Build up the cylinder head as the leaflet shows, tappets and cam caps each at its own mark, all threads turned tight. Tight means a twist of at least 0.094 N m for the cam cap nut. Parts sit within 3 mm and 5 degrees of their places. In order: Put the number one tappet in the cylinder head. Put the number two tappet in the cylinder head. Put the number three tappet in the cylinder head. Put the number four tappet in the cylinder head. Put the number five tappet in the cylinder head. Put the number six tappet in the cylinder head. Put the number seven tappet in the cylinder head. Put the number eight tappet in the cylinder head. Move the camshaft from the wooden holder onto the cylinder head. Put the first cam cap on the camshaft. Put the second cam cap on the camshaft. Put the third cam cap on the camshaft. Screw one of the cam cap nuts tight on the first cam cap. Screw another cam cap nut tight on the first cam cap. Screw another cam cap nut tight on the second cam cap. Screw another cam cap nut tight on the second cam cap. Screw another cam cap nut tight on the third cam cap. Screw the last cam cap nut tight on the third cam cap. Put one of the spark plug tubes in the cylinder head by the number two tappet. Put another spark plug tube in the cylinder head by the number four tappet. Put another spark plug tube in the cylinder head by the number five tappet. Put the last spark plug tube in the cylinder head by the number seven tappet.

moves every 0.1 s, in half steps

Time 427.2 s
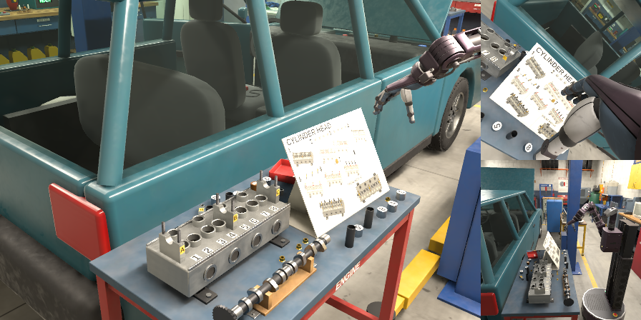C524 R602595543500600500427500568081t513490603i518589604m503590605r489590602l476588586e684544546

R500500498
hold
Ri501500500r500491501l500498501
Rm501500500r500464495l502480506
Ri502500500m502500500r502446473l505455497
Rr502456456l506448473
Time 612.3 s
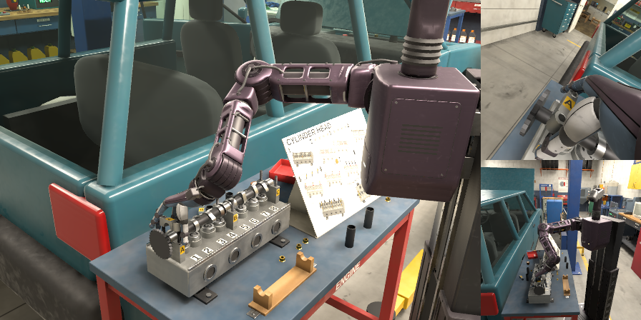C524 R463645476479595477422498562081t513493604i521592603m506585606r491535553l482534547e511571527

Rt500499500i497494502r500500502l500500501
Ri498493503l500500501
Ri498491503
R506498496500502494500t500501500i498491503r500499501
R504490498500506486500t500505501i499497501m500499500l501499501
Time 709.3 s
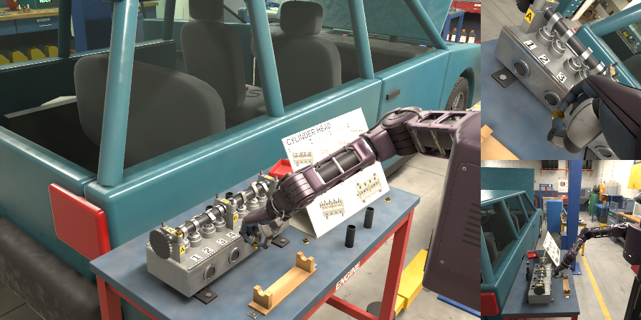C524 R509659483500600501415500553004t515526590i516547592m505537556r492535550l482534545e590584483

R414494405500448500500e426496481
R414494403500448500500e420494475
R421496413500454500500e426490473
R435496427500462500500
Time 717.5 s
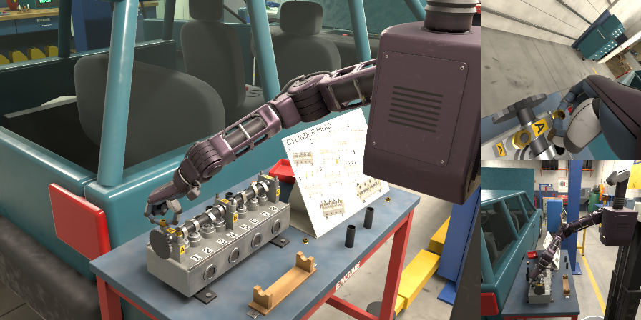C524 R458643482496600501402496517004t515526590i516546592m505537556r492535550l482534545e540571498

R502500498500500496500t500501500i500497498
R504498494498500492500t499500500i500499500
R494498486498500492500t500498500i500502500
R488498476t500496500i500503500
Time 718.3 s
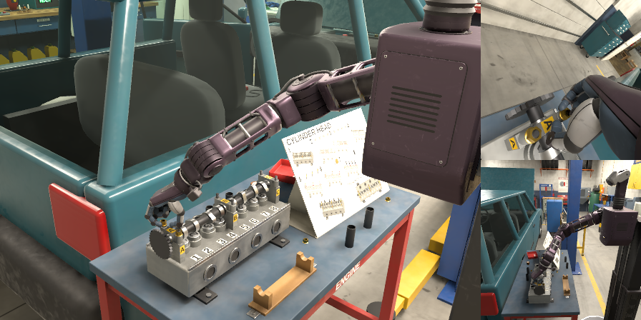C524 R460643479500600500401500517010t514523590i515553593m505537557r492535551l482534546e540570498

R495498542m500499504e496488506
R480500528i500498498r500500502l500500501
R472498484m500500502l500500501
R483498454i500499500m500500502l500500501
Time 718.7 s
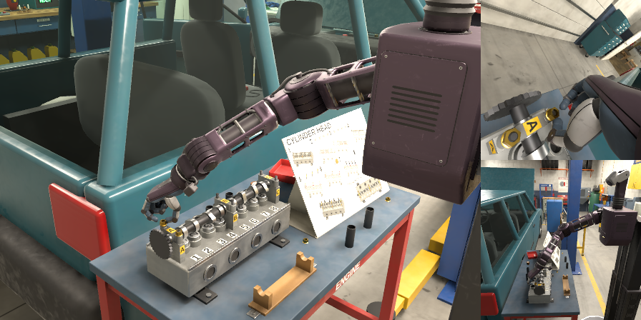C524 R457643483500600500402500518008t513525590i515554591m505536561r492535553l482534547e538569497

R505498452r500500502l500500501
R523498468t504502500r500499502l500499503
R526500510
R519500540
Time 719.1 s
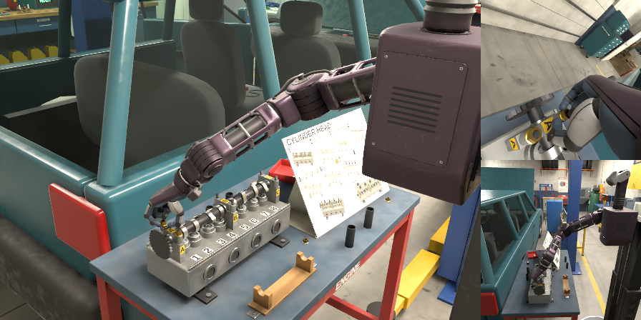C524 R460643479500600500402500517007t515525591i515554592m505536562r492534555l482533549e539570498

R497500544
R480502528
R472500484i500499499e470496470
R481498452
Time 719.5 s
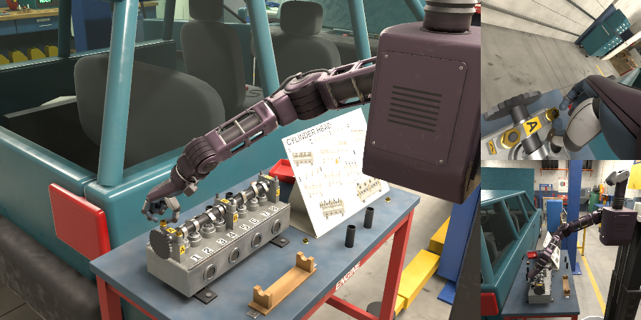C524 R457643484500600500402500517007t515526591i515553592m505536562r492534555l482533550e538569497

R505498452
R525498468
R528500510t502503499
R519500542t500501499m500500501
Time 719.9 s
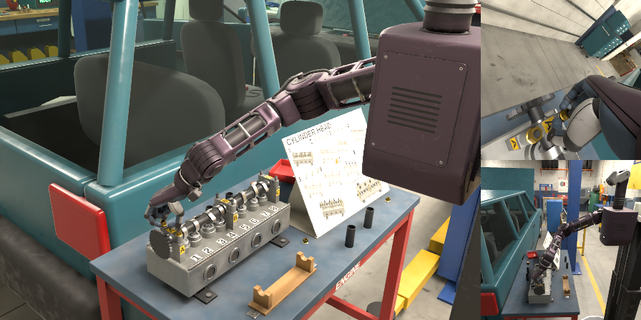C524 R460643479500600500401500517008t515526591i515555592m505536562r492534555l482533550e539570498

R495500544
R480500530
R472498484
R481498454
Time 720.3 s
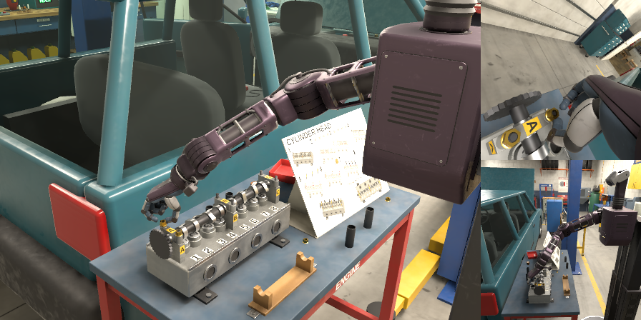C524 R457643484500600500402500517007t514526590i515554592m505536563r492534555l482533550e538569497

R507500452
R525500464e512500514
R526500504t506502500
R517500540t502501500
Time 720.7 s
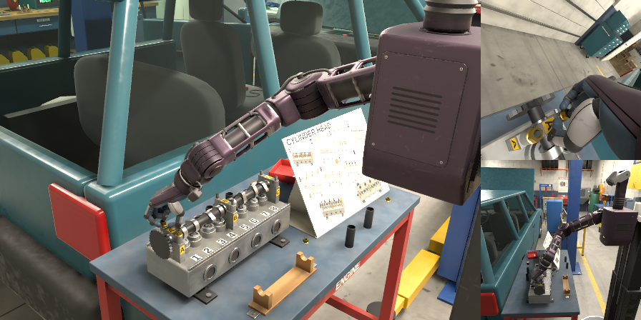C524 R460643479500600500401500517007t514526590i515554592m505536563r492534555l482533550e539569498

R495500546
R479500532t499500500
R474498486
R483498454
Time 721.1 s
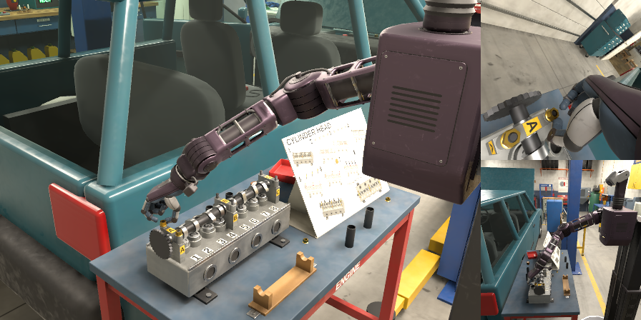C524 R457644483500600500402500518008t512525590i515554592m505536563r492534555l482533550e538569497

R507500452
R525500464t505501500
R528500508t505503499e520494526
R517500542t501501500
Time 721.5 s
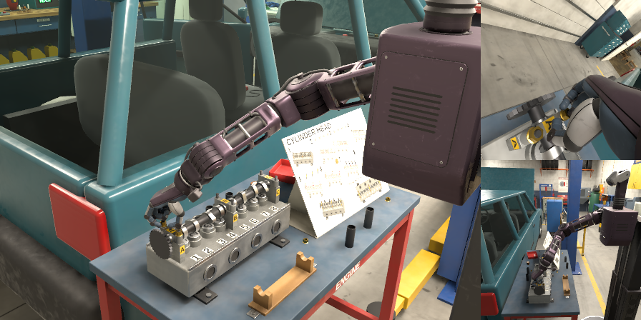C524 R460643479500600500401500517008t515526591i515555592m505536563r492534555l482533550e539570498

R495498546
R480500530
R474498484
R481498454
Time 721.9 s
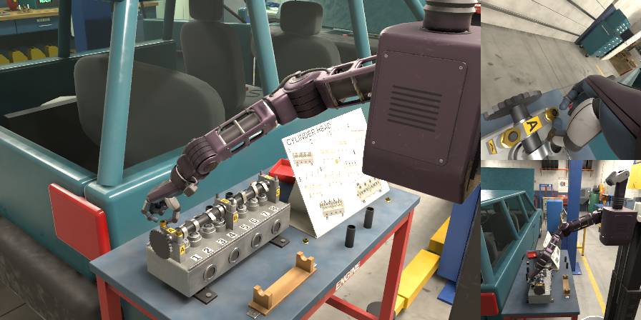C524 R457644484500600500402500517007t515526591i515554592m505536563r492534555l482533550e538568497

R505498452
R523498468
R528502510t503503498
R519502540t501501499
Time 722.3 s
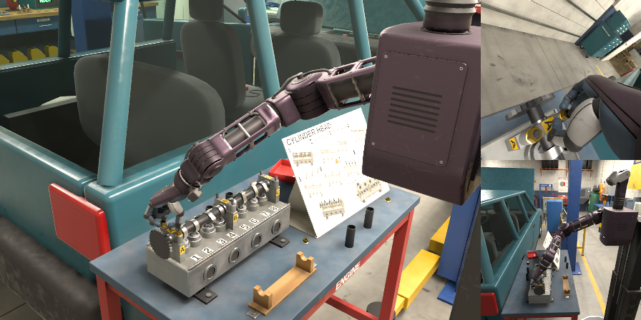C524 R460643479499600500401499517008t515526590i515555592m505536563r492534555l482533550e539569498

R497500544e502488508
R480500526e482490486
R472498484
R481498454
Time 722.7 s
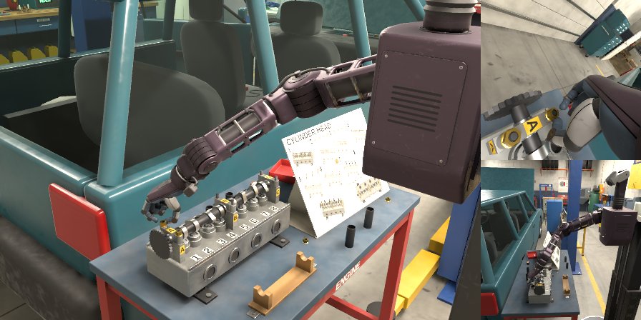C524 R457644483500600501402500518008t512525590i515554592m505536563r492534555l482533550e537568497

R505500452
R523500466
R526500506t504502499
R521500540t501501500
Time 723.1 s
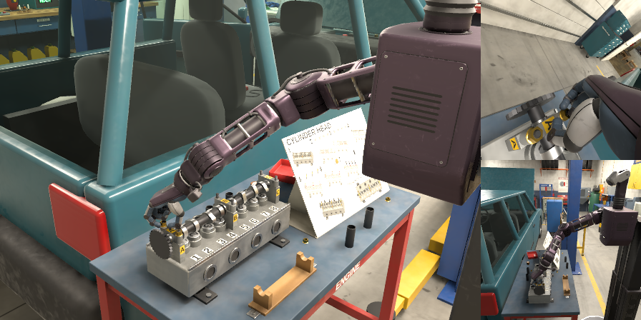C524 R460644479500600500401500517007t515525590i515554592m505536563r492534555l482533550e539569498

R513500540
Rt499500500
R504498504
hold
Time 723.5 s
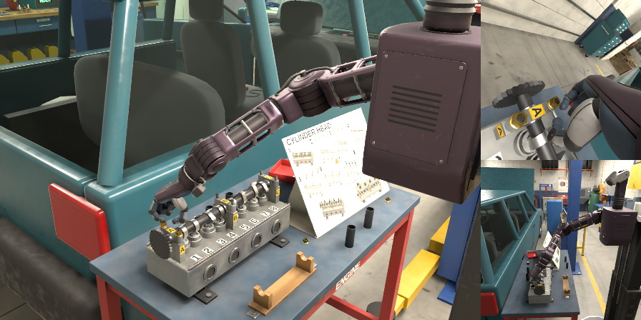C524 R461644485500600500402500517007t514526590i515554592m505536563r492534555l482533550e541569500

hold
R482496500
R470494498
R468496477e467494467
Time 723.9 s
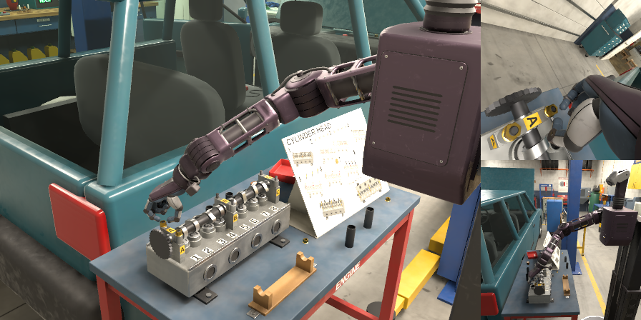C524 R458643484500600500402500517007t514526590i515554592m505536563r492534555l482533550e539568498

R483498454e476498474
R507498452
R525498464t506502500
R526500504t506503499
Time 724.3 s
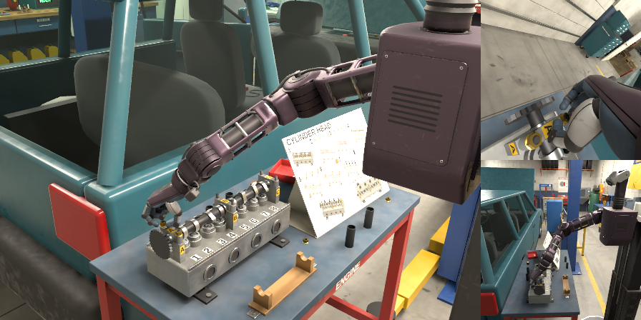C524 R459643478500600500402500517007t514525590i515554592m505536563r492534555l482533550e537568497

R517502538t502501500
R495500542t499500500
R480502530t499500500
R474498486
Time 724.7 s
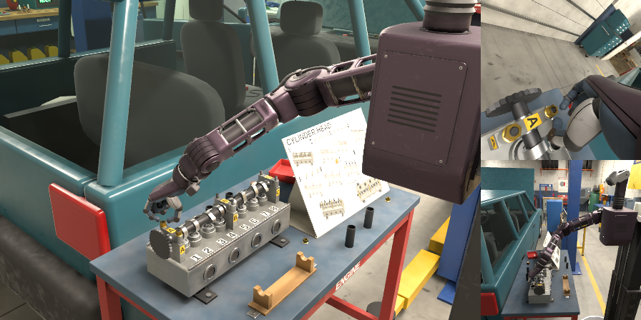C524 R457643485500600500402500517007t515526590i515554592m505536563r492534555l482533550e538568498

R483500454
R507498452500500500500
R523500464
R526500508t505503499e518492526
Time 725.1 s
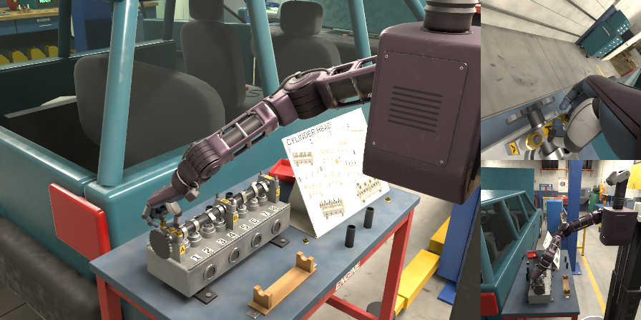C524 R458643478500600500402500517008t514525591i515554592m505536563r492534555l482533550e538569497

R517500540t501501500
R495498542
R480500528
R474498484
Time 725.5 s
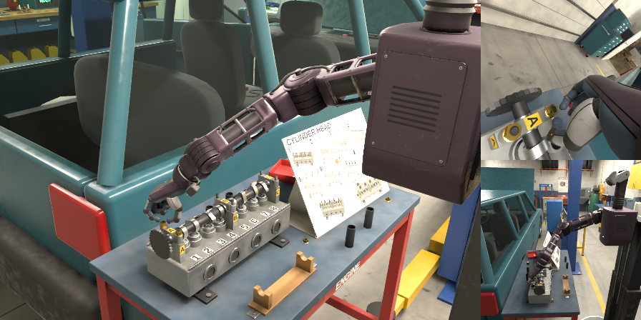C524 R458644484500600500402500517007t515526591i515554592m505536563r492534555l482533550e538567498

R483498454
R505498452
R523500464
R526500508t504503499
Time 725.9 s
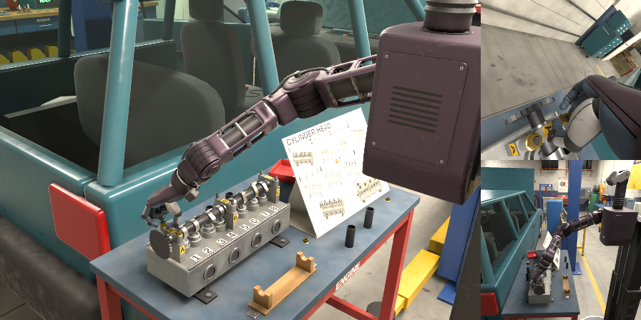C524 R459643478500600500402500517007t514525591i515554592m505536563r492534555l482533550e537568496

R519502540t501501499
R495500544
R480500528
R472498482e472496470
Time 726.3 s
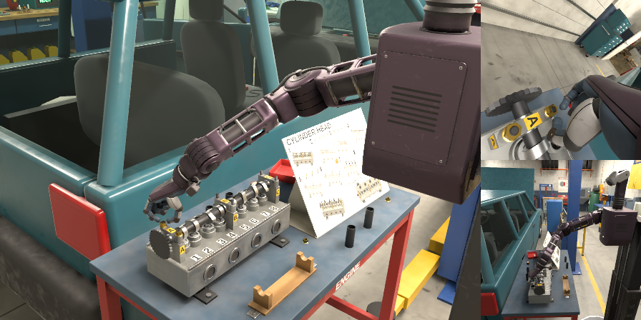C524 R458644485500600500402500518007t515526590i515554592m505536563r492534555l482533550e538568498

R483498454
R505498452
R523500462t505501500
R526500506t505502499
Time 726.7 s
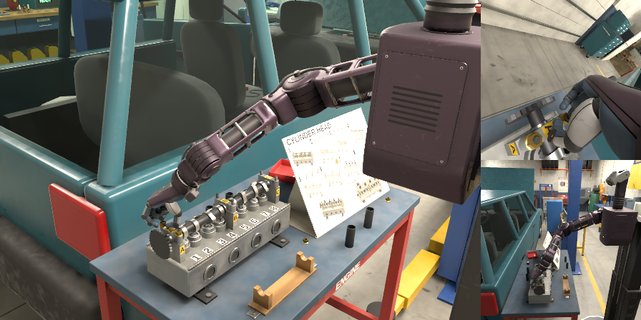C524 R459644478500600500401500517007t514525590i515554592m505536563r492534555l482533550e537568496

R519500538t501501500
R495498544
R480500528
R472498486t499500500
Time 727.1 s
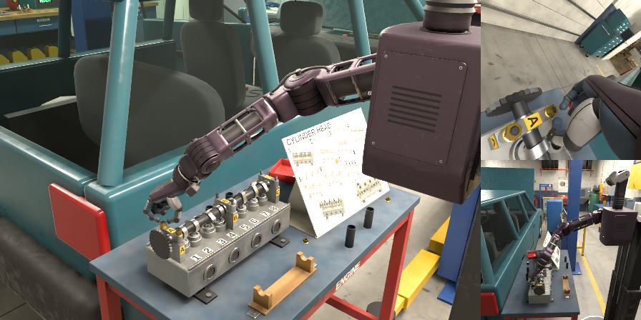C524 R458644484500600500402500517007t515526590i515554592m505536563r492534555l482533550e538567498

R483500454e478500474
R505500452
R523500464t506501500
R526500508t505502499
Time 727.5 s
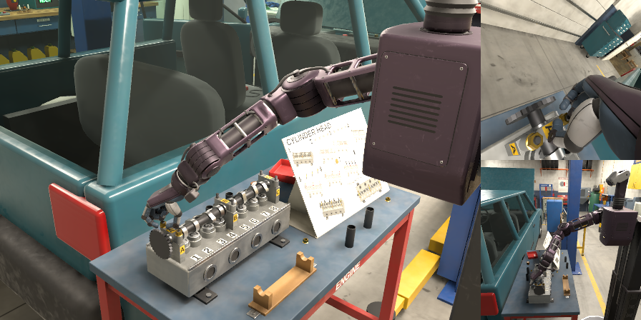C524 R459644478500600500402500517008t514525591i515554592m505536563r492534555l482533550e536567496

R519500540t502501500
R495498542t500501500
R480500526t499500500
R472498484
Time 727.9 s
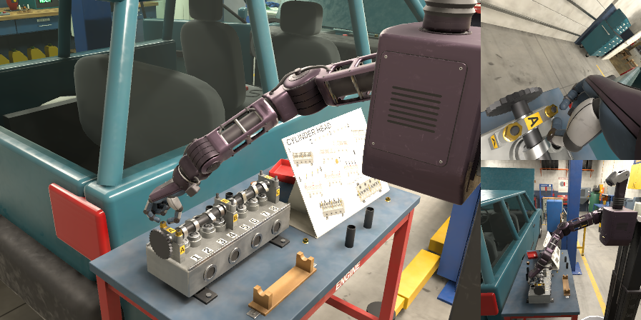C524 R458644484500600500402500517007t515526590i515554592m505536563r492534555l482533550e538567498

R483498454
R505498452
R523500464t505502500
R526500510t504503499e518492526
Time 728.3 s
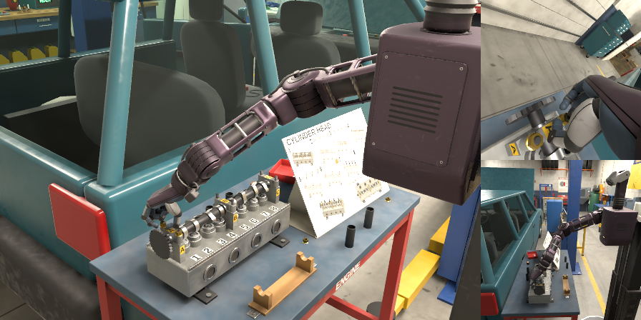C524 R459644478500600500402500517008t514525591i515554592m505536563r492534555l482533550e537568496

R519500540t501501500
R495498544
R479500536
R476498502i499498500
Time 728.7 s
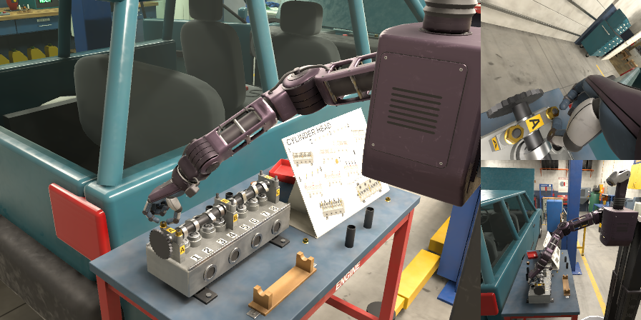C524 R457644484500600500402500517007t515526591i515554592m505536563r492534555l482533550e537566498

R485500458i500499500
R505498452
R523498464
R526498506
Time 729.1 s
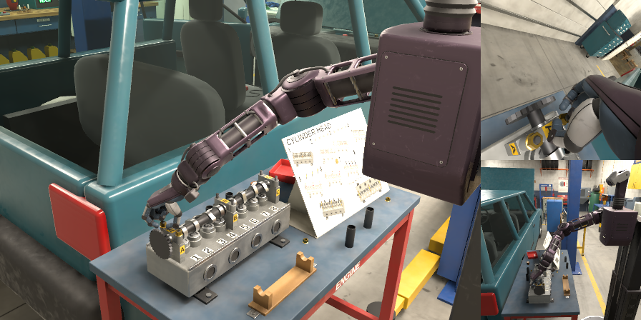C524 R459644478500600500402500517007t514525591i515553592m505536563r492534555l482533550e537567496

R519500538e518488526
R499500540
R490502526
R488498492
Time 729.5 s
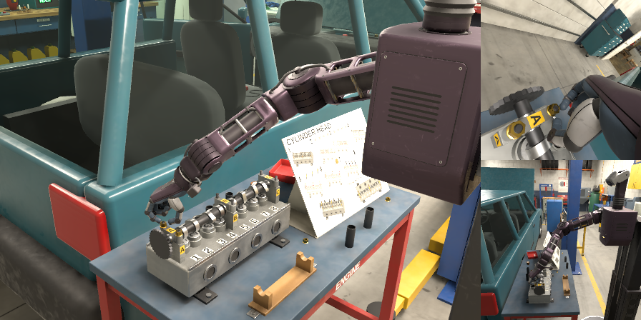C524 R459644484500600500402500517007t515525591i515553592m505536563r492534555l482533550e537566498

R494498478
R498498480
hold
hold
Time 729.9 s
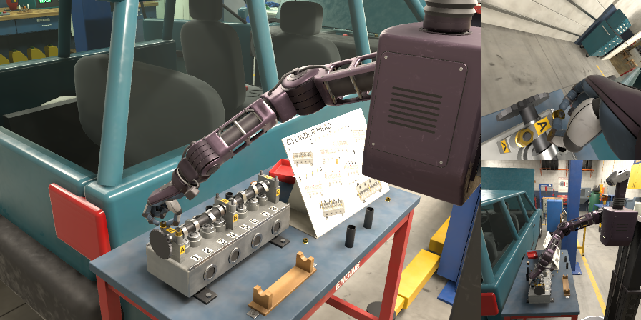C524 R458644481500600500402500518007t515525591i515553592m505536563r492534555l482533550e537566497

hold
R502500498500508500500i500495500
R504500498500516500500
R504500498500514500500i501495500
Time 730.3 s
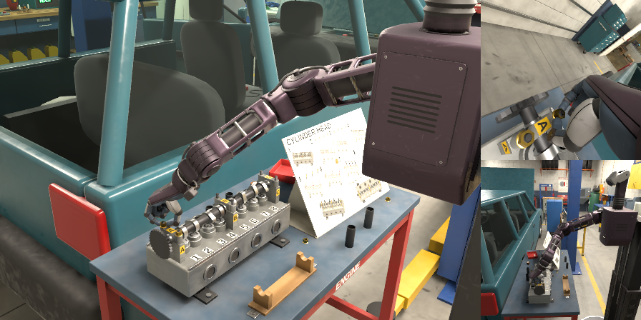C524 R458644481500600500403500523006t515525591i515550592m505536563r492534555l482533550e537567497

R502500498t500504498i501497498m500500499
Rt501512494i502489493m500500498r500500498l501500498
R502500498500504500500t502520488i504482486m500500497
R502500498500524500500t503522486i505479484m500500497r500500497
